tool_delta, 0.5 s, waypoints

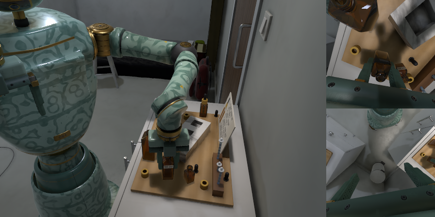R -314 286 378, 0 100 0, 76 0 66, 110. L 15 532 483, 0 100 0, 100 1 7, 35. Base. Camera 600, 0 56 83, 100 0 0

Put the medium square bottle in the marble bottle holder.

R500500500 L501500484500500508465 B500500500
